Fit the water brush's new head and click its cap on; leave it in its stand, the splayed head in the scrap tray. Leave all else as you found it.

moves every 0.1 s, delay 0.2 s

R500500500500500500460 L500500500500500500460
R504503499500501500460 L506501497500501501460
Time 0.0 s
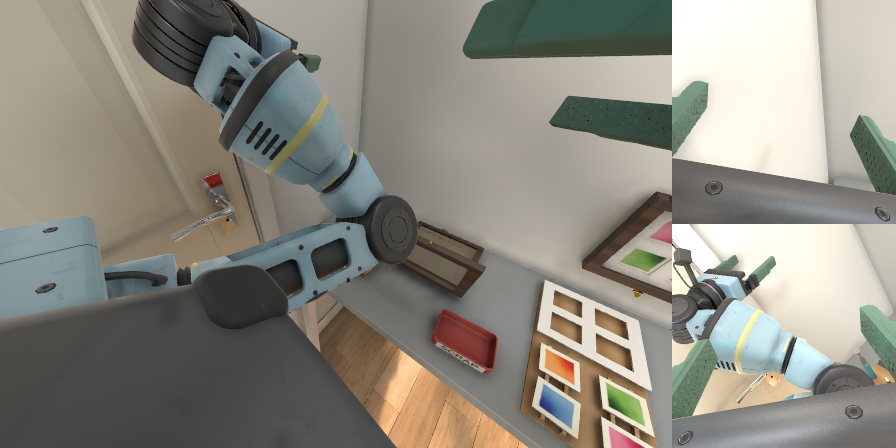C539 R529510296462508592586539532110e600558219 L477506377529506596588539471110e513560316 E547540

R512508497500502500460 L515503491500502501460
R522515493500503499460 L527506483500504502460
R531520490500504499468 L539509476500506504473e508525480
R535522488499505499500 L546512472500507504500e501534484
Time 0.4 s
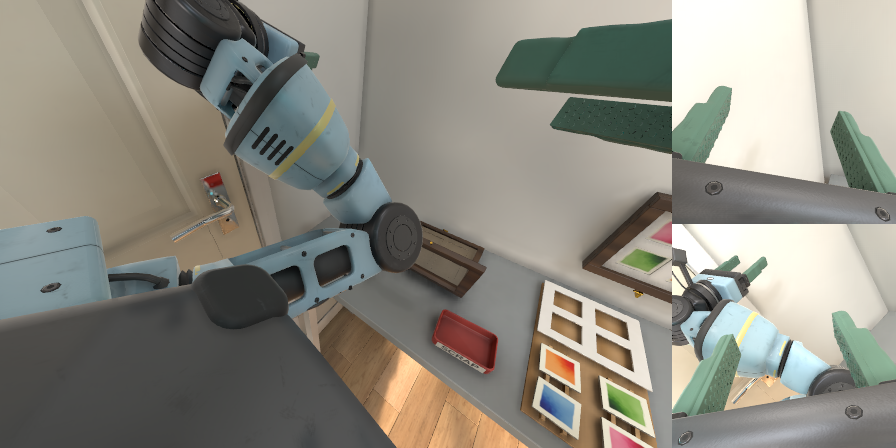C539 R535513294465508593588538530057e602562214 L483508373532507595586540468063e516562311 E547540

R536522488497505499500 L548514471500508504500e496537486
R535520488496504499500 L548515469500509503500e493537488
R535518488495504500500 L549517468500510503500e489537491
R534516487494503500500 L548519468500510503500e489535489
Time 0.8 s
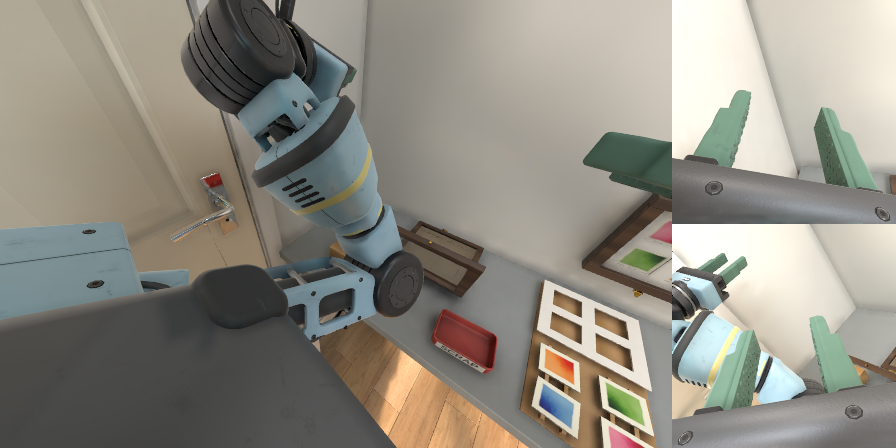C539 R550523288472512595590538522040e607569198 L504513360542509590579545459051e515578305 E547540

R532512487493503500500 L547521467500510502500e490533486
R531511488491503500500 L546522466500511501500e489532483
R529508488489503499500 L545523466501512501500e486532484
R528506488488502499500 L544525466501513500500e486532478
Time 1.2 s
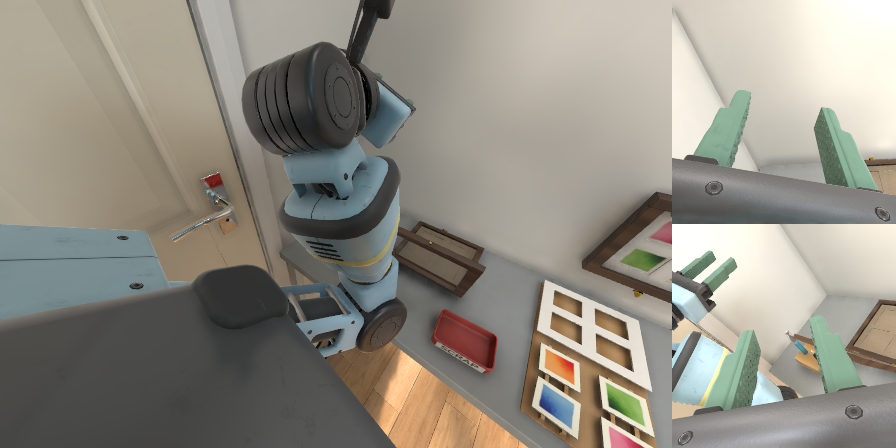C539 R564529283476522595591540514040e610569184 L524522345554510583571548448051e510592299 E547540

R527505488487502499500 L543528466500514500500e486532471
R525503489485503499500 L541529465501515499500e478532481
R522501490483504498500 L539531465501515498500e471533488
R519501493482505497500 L536535466501516498500e468533484
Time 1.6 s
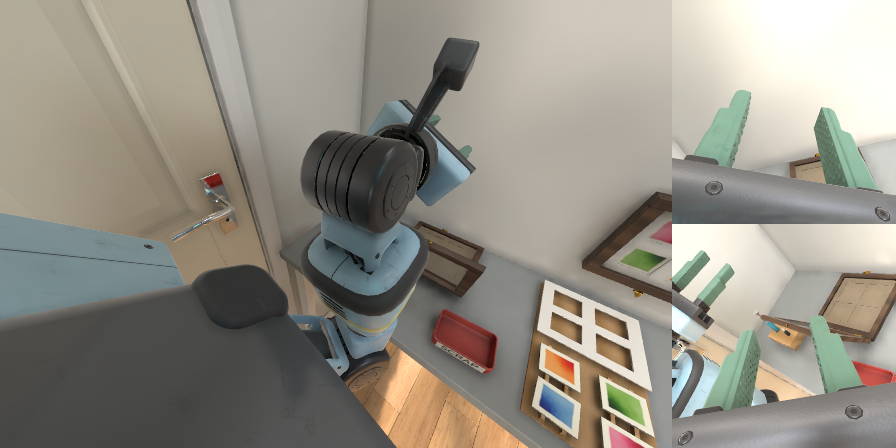C539 R576531277480541589591541502040e611562178 L543534330570508571559549436051e502606289 E547540

R517501495480507496500 L534536465501518498500e465532480
R514506501479510494500 L530540466500520497500e461531475
R510511509478515492500 L525542468500521497500e456528480
R505521518479521492500 L517541475499521498500
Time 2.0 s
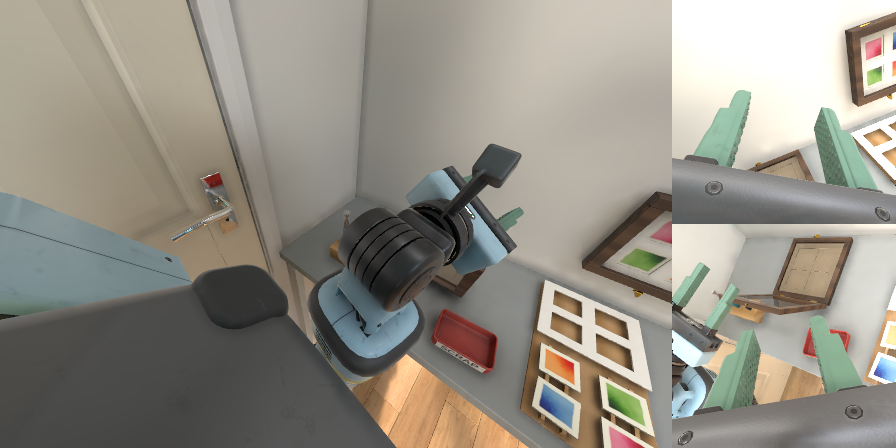C539 R584532275491566575592533481040e612549184 L558550314586505550542548423051e487620281 E547540

R499530526483526492500 L508535484497519498500e462516495
R496537531489528492500e487481541 L500527494496516499500e472511498
R494539531494528493500e485485538 L496518500496512500500e479506508
R495535525498523495500e486489531 L494511502496508501500
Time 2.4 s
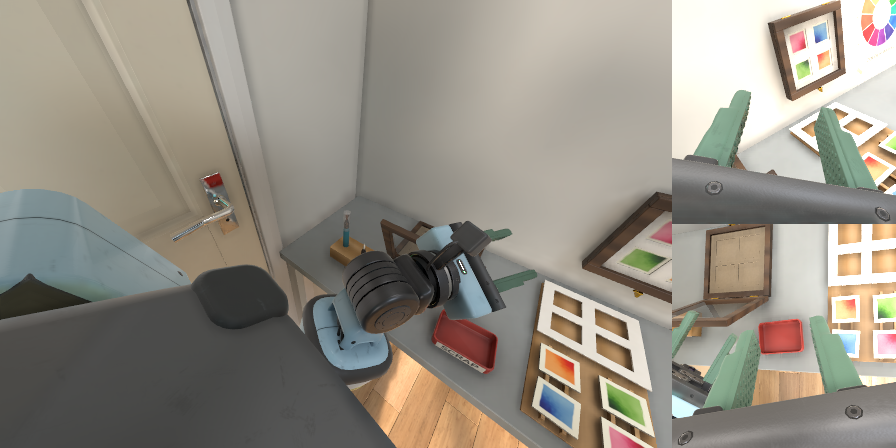C539 R584544285523582552581513443040e608538200 L562565306597504524520544412051e471628277 E547540

R495526519500516497500e489491521 L495507503497505501500
R498515511501510498500e493493512 L497503502498503501500
R499506504
hold
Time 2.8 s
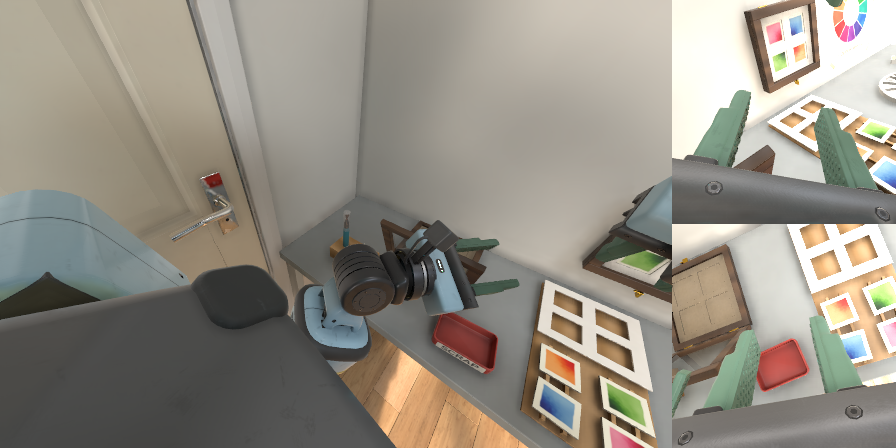C539 R583556293541581542563508423040e603534210 L560568307599506515512540409051e466629282 E547540

hold
hold
R500497500 L500497500
R500490499e499496501 L500491499e500492500
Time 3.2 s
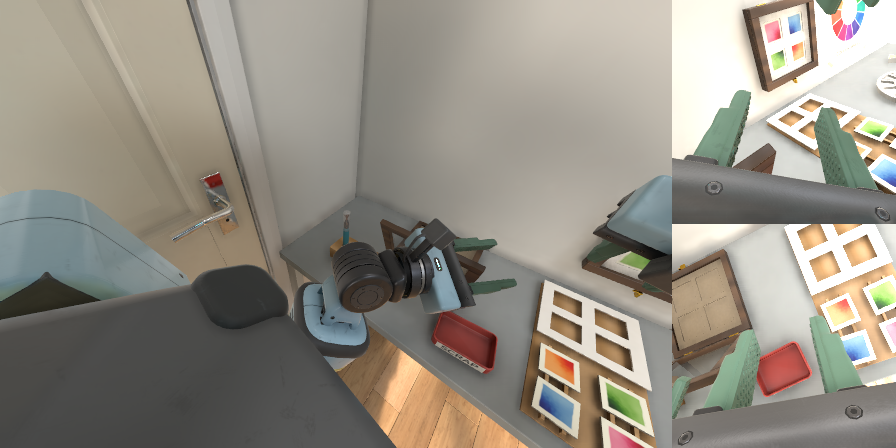C539 R583556294541581542563508423040e603534211 L560568308599506515511540409051e466629282 E547540

R499482499e497491501 L500483499501500499500e498483500
R499475500e496484500 L500476500e499478501
R500472500500500499500e495481500 L500472500e504475502
R500472500501500499500e495479499 L500472500500500500500e502475501
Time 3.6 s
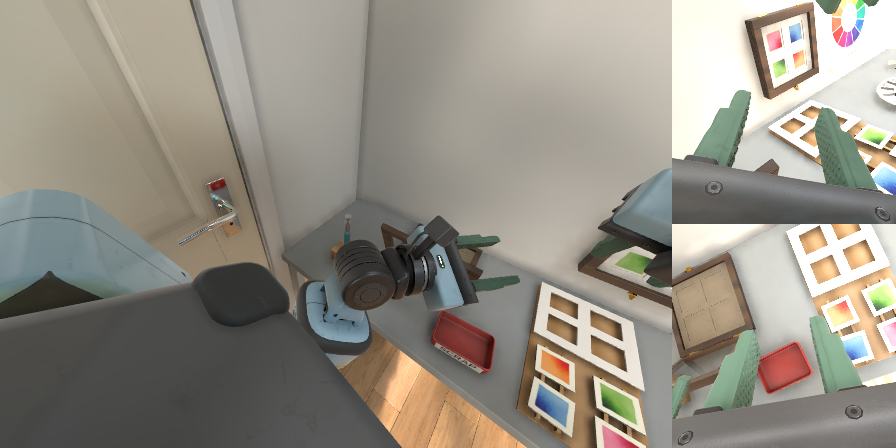C539 R584555295541581542563508423040e604536213 L562567309599505515512540409051e468629284 E547540

R499477499e495479497 L500477500e497476499
R499479499e495479496 L499480500e494477498
R500478500e494479496 L499478499501500500500e494476499
R500478500e493479496 L500478499e494475499
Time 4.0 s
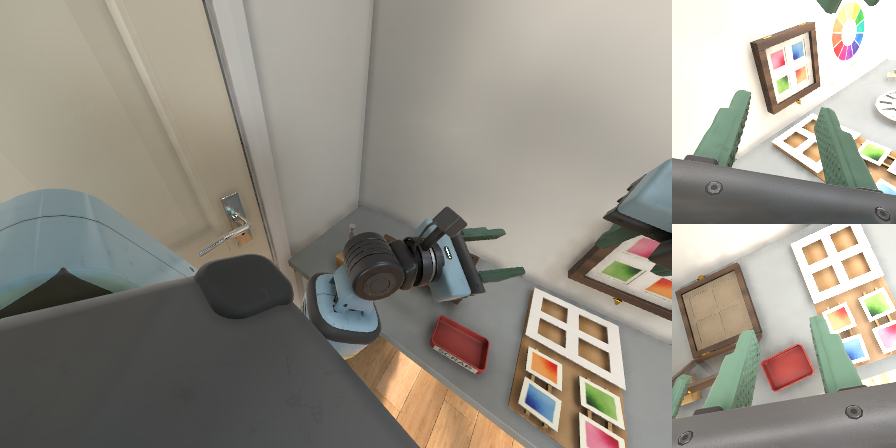C539 R588554298542580543563508423040e605537215 L565566312599505515512540409051e472628287 E547540

R499479500e492478495 L500480500e493475498
R500482500e492479494 L500482500e491476497
R500485501e491482494 L500484500499500500500e490476497
R501490501e490486493 L501490501e487477496
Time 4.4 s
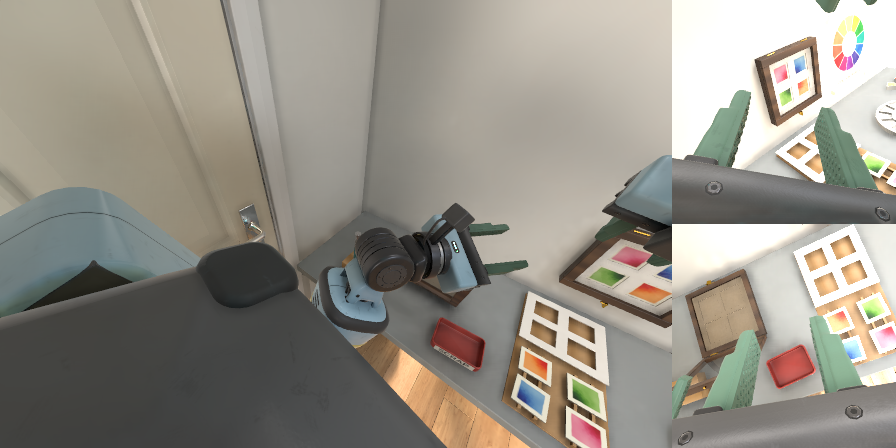C539 R593556303542580543563508423040e607539218 L571568317599505515512541410051e475629292 E547540

R502499501499500501500e491494495 L501499502499500502500e487484496
R502505501e496502499 L501505501e493494497
R501505501499500501500 L501505501499500501500e498501499
hold
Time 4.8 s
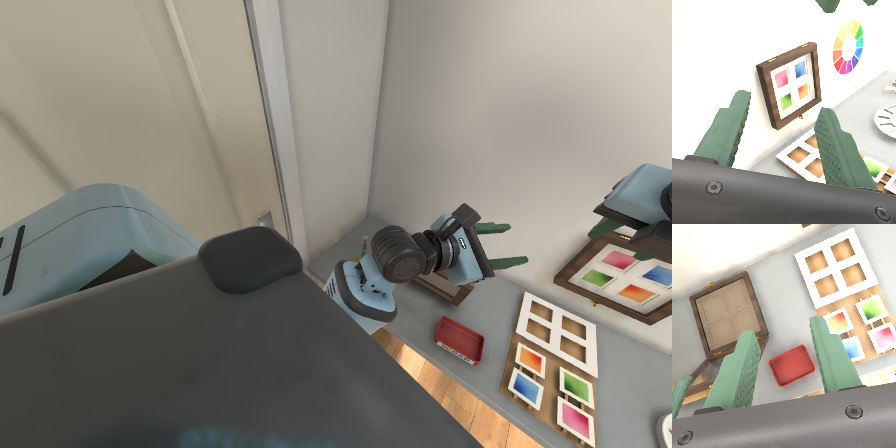C539 R600562309541581542563508423040e610543221 L577574323599506515511540409051e476629296 E547540

hold
L499498499
B500500502
B502499510
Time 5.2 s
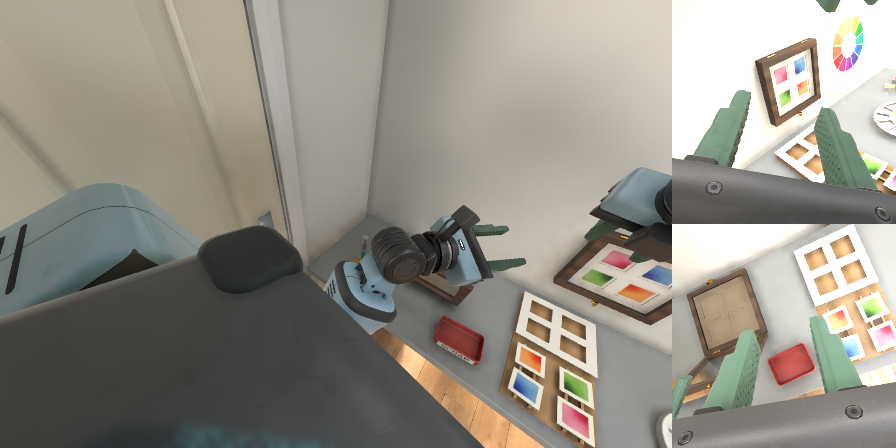C539 R599562308541581541563508423040e610543221 L577574322599507515511540409051e476629296 E547540

B505499521
B507498533
R501500501 B509497543
B511497553
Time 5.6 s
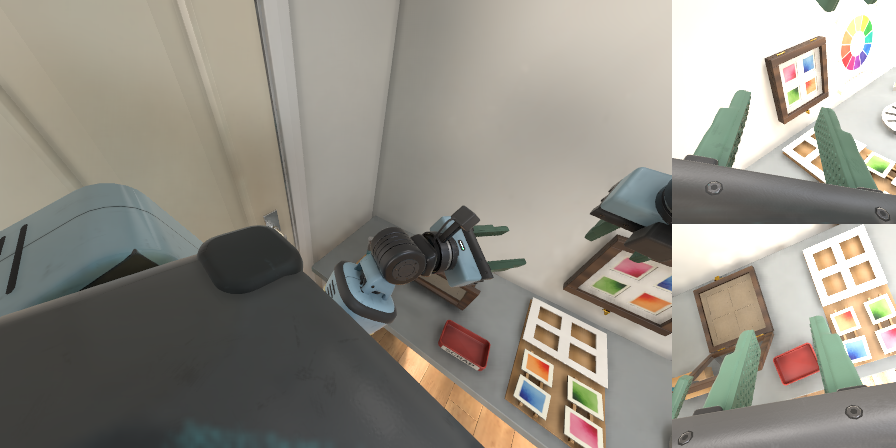C539 R599562308541581542563508423040e610543221 L577574322599507515511540409051e476629296 E547540

B513497561
B514496567
B515496572
B516496576
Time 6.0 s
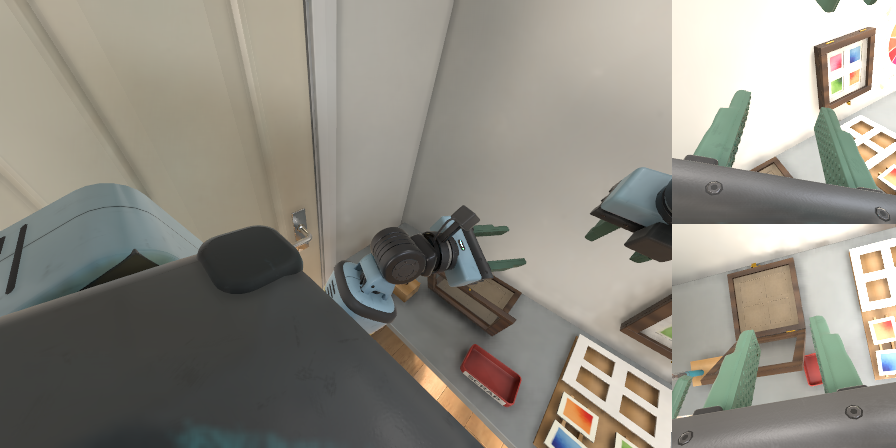C539 R599562308541581541563508423040e610543221 L577574322599507515511540409051e476629295 E547540

L500499500 B517496577
B516496576
B515496573
B515496570
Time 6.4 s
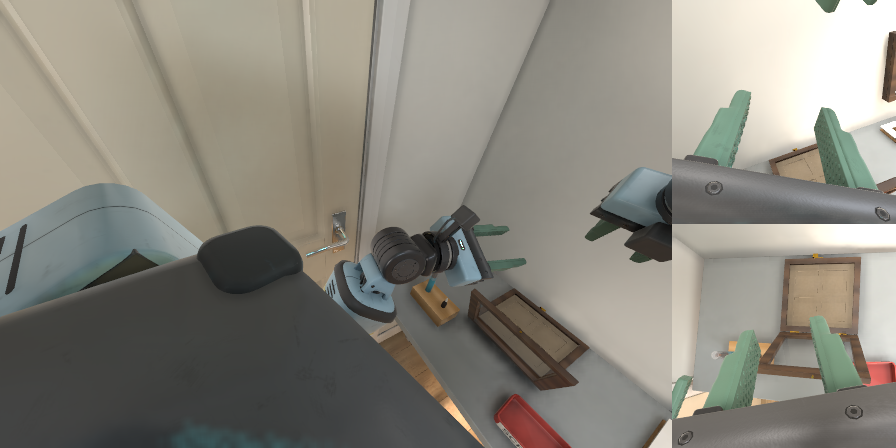C539 R599562308541581541563508423040e610543221 L577574322599507515511540409051e475629295 E547540

B514497564
B512497556
B510497547
B508498538
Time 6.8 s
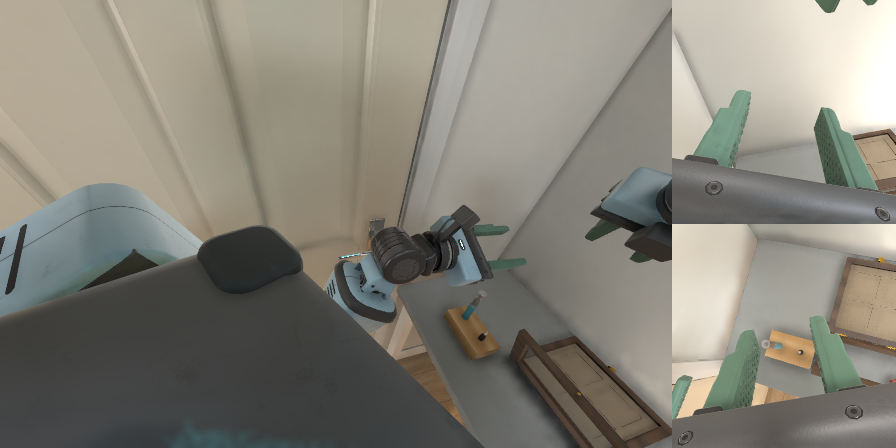C539 R599562308541581541563508423040e609543221 L577574322599507515511540409051e475629295 E547540

B505499527
B503499515
hold
hold
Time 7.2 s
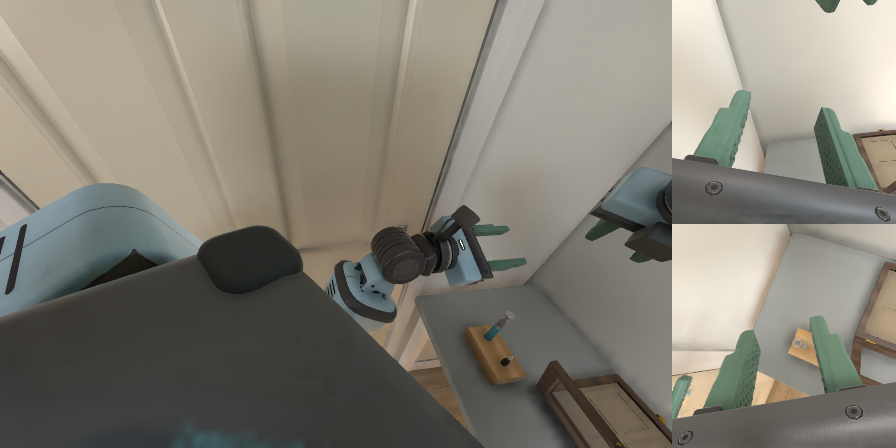C540 R599562308541581541563508423040e610543221 L577574322599507515511540409051e476629295 E547540

B500500500
E487501
E461504
E427507
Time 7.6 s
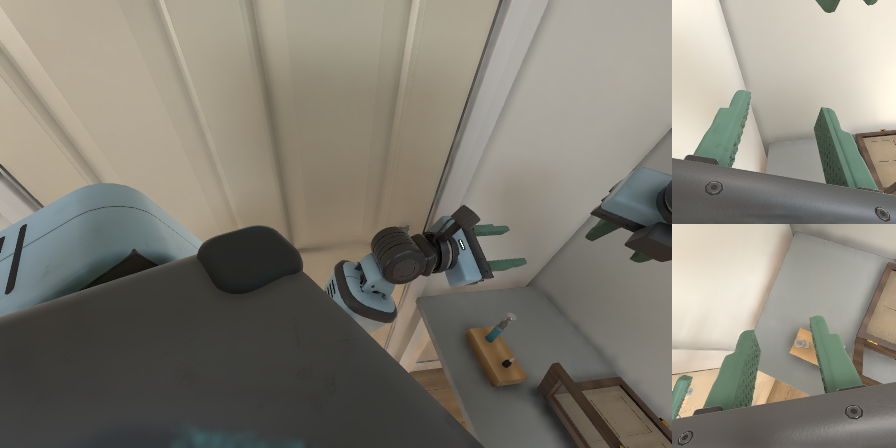C540 R599562309540581542564508424040e610543222 L576574323599507516512540409051e475629295 E547540

E396510
E374511
E365512
E371512
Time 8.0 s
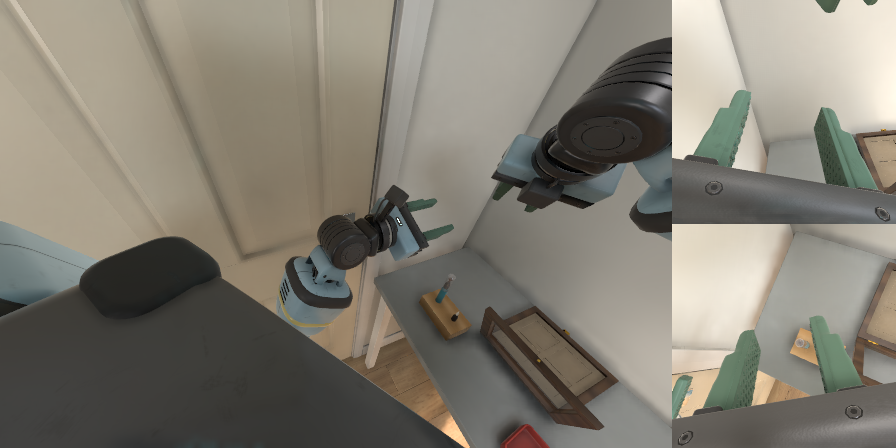C542 R562561342522581554588508453040e605542265 L535573346585507552545540420051e453629282 E524542

E391510
L500500500 E423507
hold
hold
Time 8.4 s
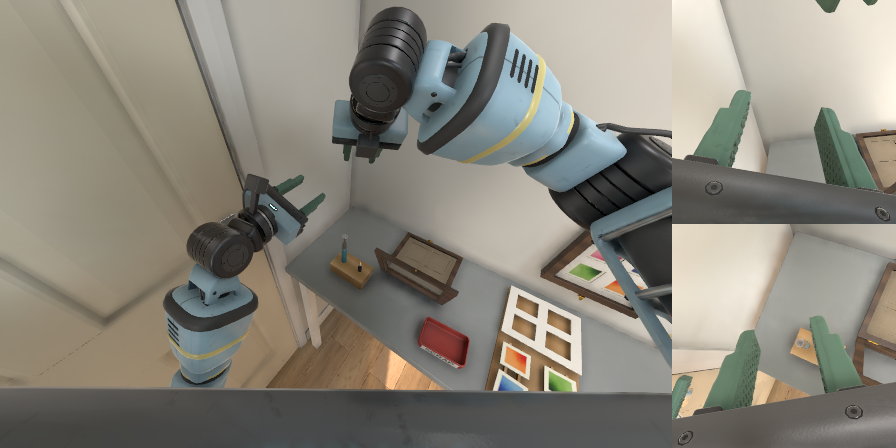C544 R501561360493581558600508501040e576542313 L476573351550507586578540452051e434628255 E496545

hold
hold
hold
hold
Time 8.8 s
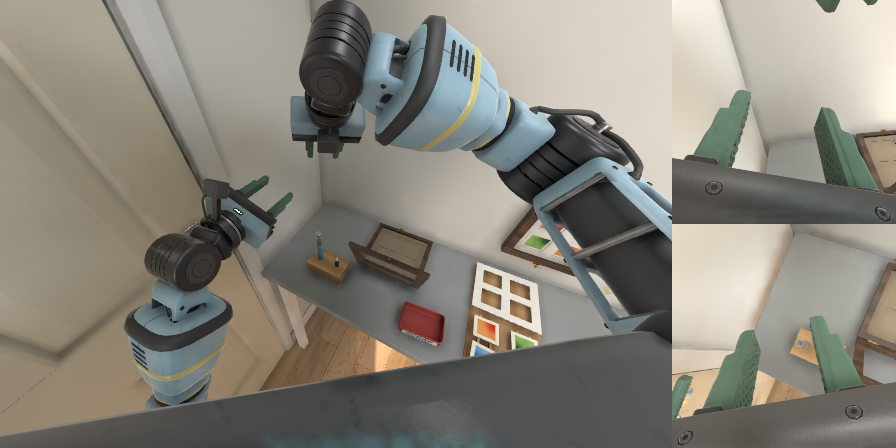C545 R493560360489581557599508508040e570542318 L468573349544507589581540457051e432628251 E492545

hold
R499508500499498499500 L501511500499501499500
R499517500499495499500 L503523500497503497500
R498529500498492498500 L505538500495504496500
R498536500497490497500 L507547501494505495500e492507476
R497542500497488497500 L508553500493506494500e488506477
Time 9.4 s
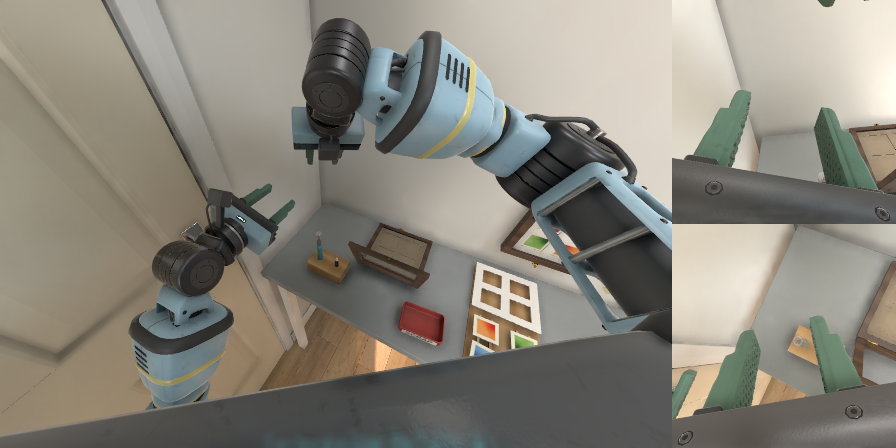C545 R492568360487582555599506514040e572546318 L470582349548509587581535452051e432630246 E492545

R497544500497488497500 L508554500493506494500e487504480
R497546500497488497500 L508555500493506494500e487502484
R497545500497487497500 L508554500493506494500e485500488
R498545500496487497500 L508555501492506494500e484499494
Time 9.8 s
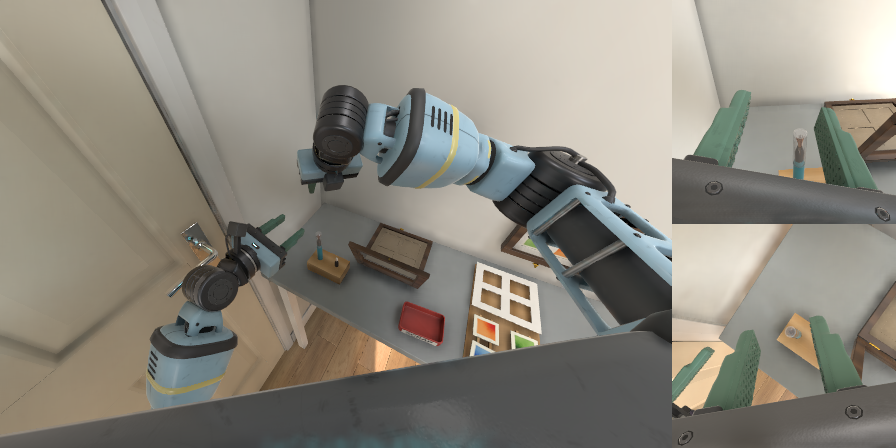C545 R491587360482586548595502532040e575555318 L473606350556513582578522442051e426631237 E492545

R498544500496488497500 L509554502492506494500e484497500
R497543499497488497500 L510552506493506494500
R497539500498489498500 L509549508494505494500
R498532499498492498500 L507539508495504495500
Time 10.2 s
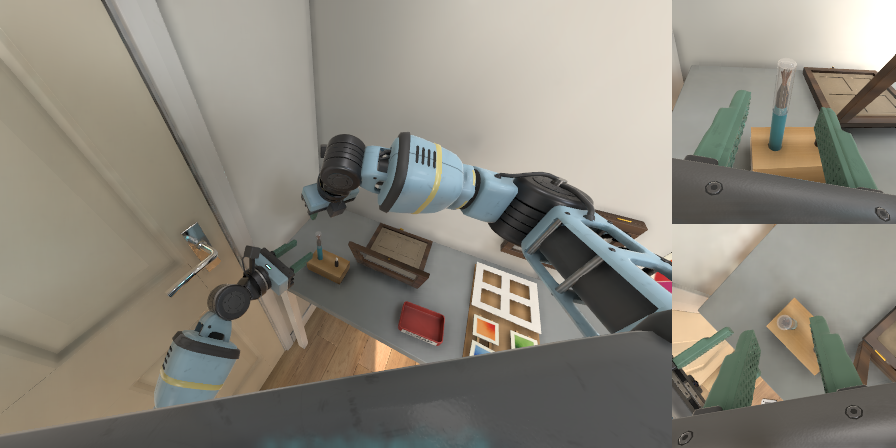C545 R490606360478589539587500549040e576564317 L477629351565516574574508433051e419630237 E492545

R499521500498494499500 L506526507496503497500
R499510500 L504512504498502499500
R501503500
hold
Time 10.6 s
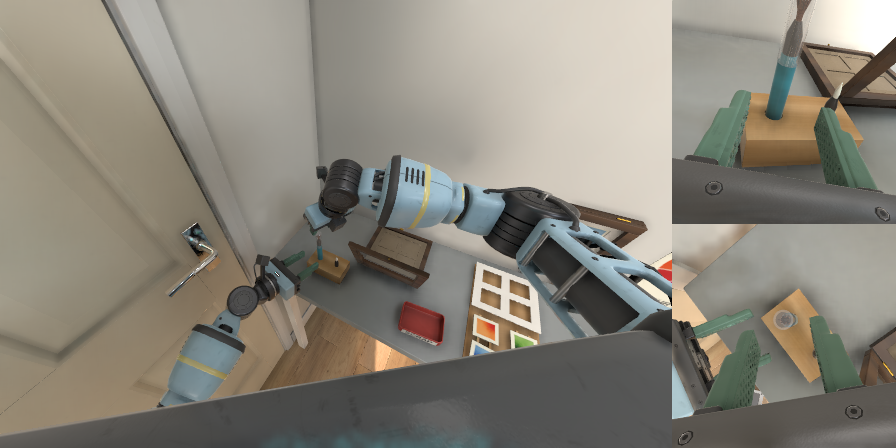C545 R489617360476591534582500557040e576569316 L480642354569517570571500430051e419629241 E492545

hold
R498508501500500499494 L505501507499500500490
R496516503500500499490 L510503514499500500480
R495520505 L513503517
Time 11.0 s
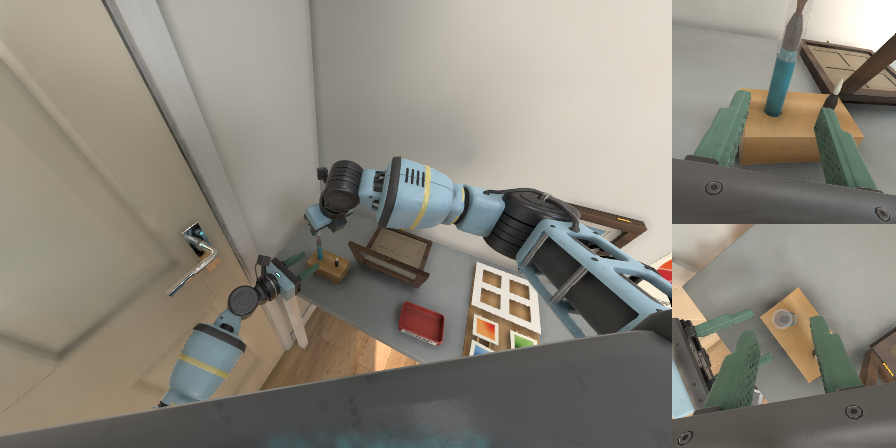C545 R489618360476591535582500557033e575569316 L480642355569518570571500430047e420629243 E492545

R495520506 L513503516
R496518505 L513503514
R497517504 L511503513
R496514504 L511503512
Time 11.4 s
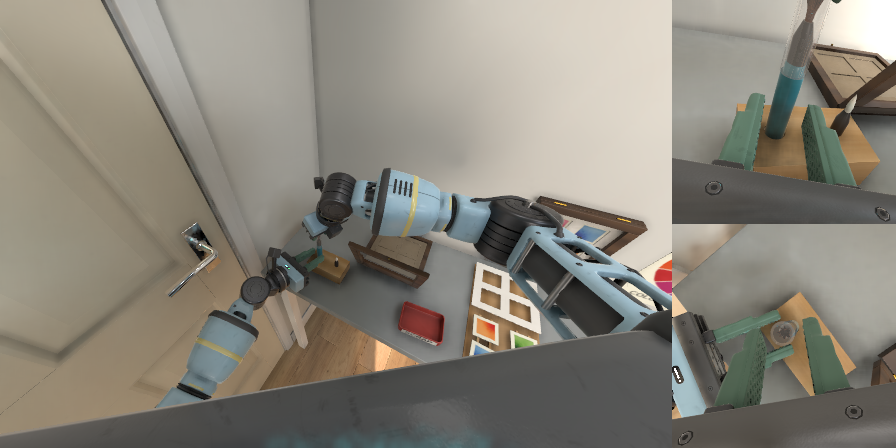C545 R487626362476591534582500557030e572573315 L486643362569518570571500430031e426628250 E492545

R497511504 L510502510
R499506502 L505502505
hold
R499500500 L500500500
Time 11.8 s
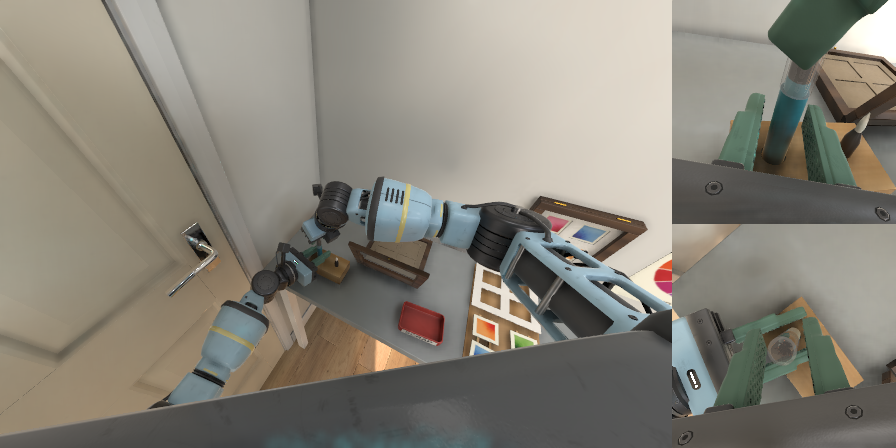C545 R486631363476591535582499557030e570575315 L490644366569518570571500430031e430626254 E492545

R500500500500500500470 L500500500500500500478
R500500500
hold
hold
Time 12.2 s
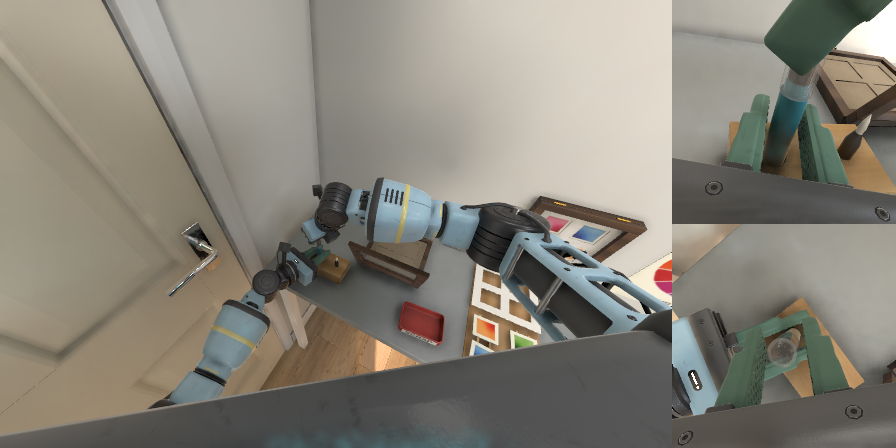C545 R486631363476591535582499557018e570575315 L490645366569518570571500430017e430626254 E492545

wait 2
R500494500
R500487500
R500482500
R499479499
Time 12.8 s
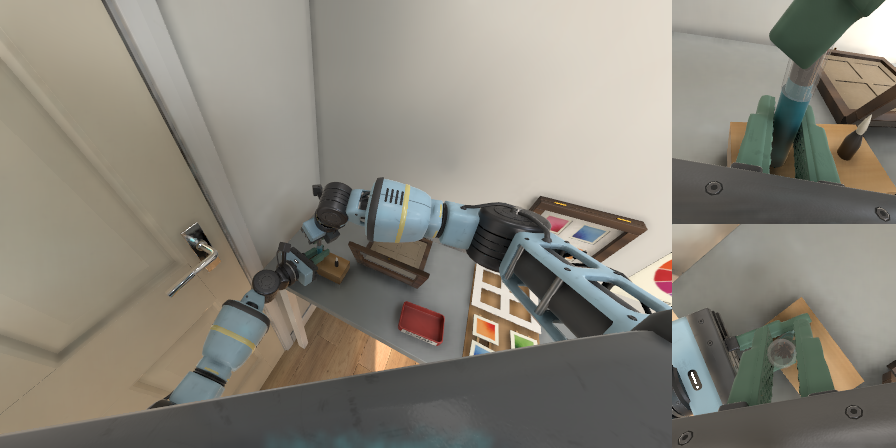C545 R486630363477591535582499557017e570575315 L490644366569517570571500430016e430626254 E492545

R499476499
R501485500
R501493500
hold
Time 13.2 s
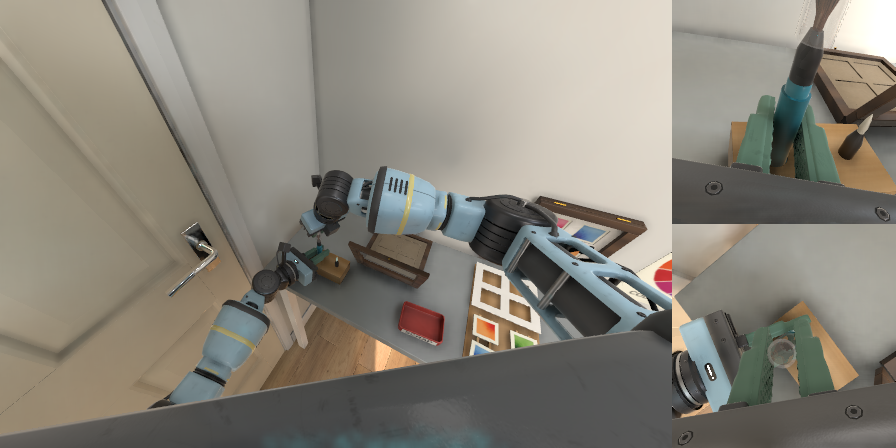C545 R486623363476591535582500557017e571571316 L490645366569518570571500430016e430626254 E492545

hold
hold
R500489500
R502480503
R513480514500502500500
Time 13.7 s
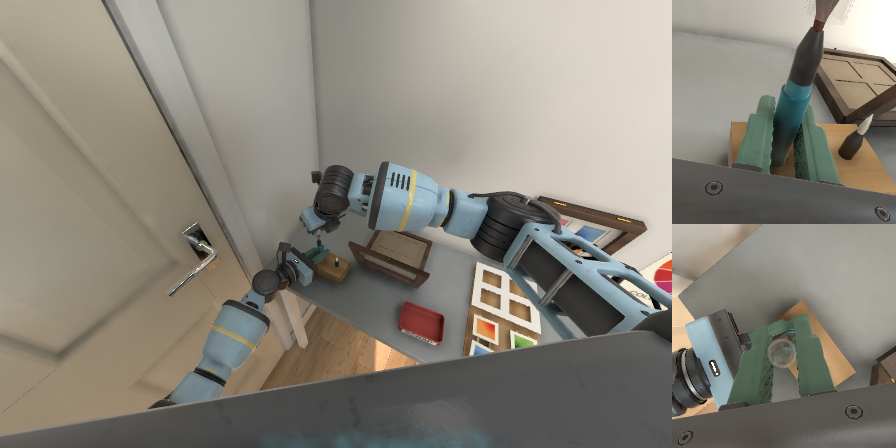C545 R486621363476591534582500557017e571570316 L490645366569518570571500430016e430626254 E492545

R526489526500505500500
R534496534500507501500
R537503538500507501500
R537511538500507500500
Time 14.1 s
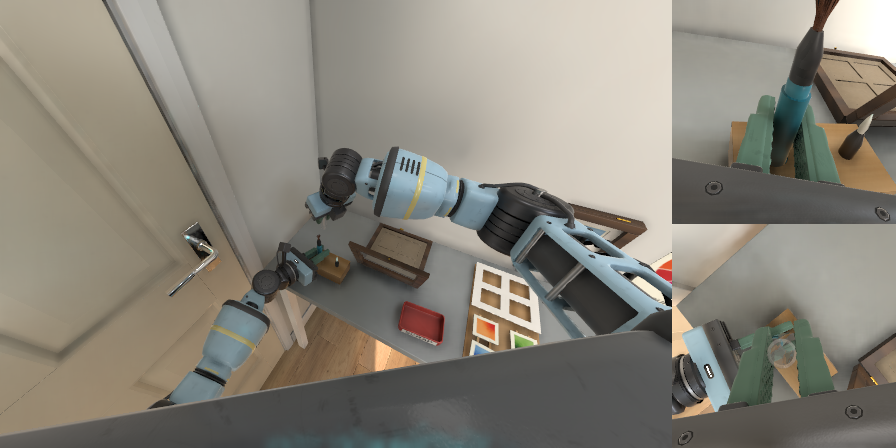C545 R494614371478591536585500553017e576567316 L490645366569518570571500430016e430626254 E492545

R534519535501506500500
R526532526501505500500
R517544517501504500500
R507551508e493520496
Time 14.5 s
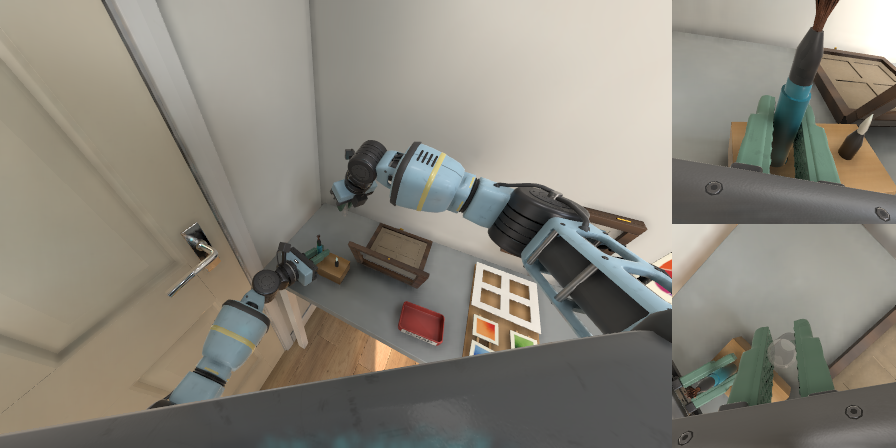C545 R510620386481591538589500545017e578570315 L490645366569518570571500430016e430626254 E492545

R502552503e491520496
R499549500500500500500
R499544499
R499530500
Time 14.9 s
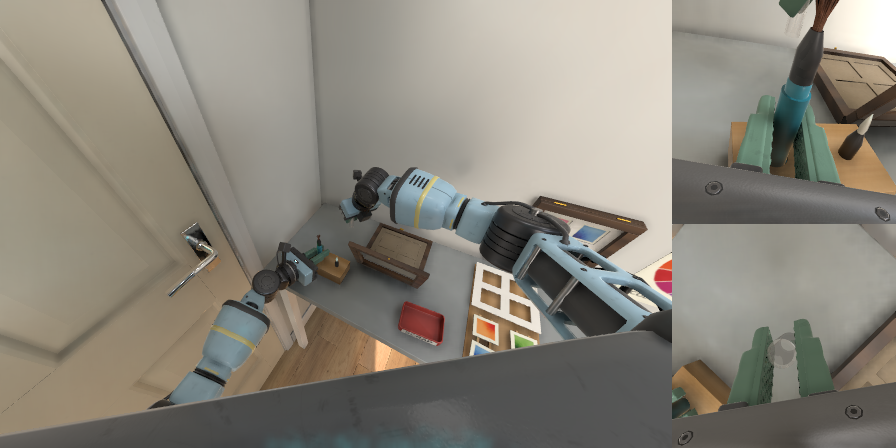C545 R513642389482590539590500543017e574579313 L490644366569518570571500430016e430626254 E492545

R500518500
R500511500
R500509500
R500505500
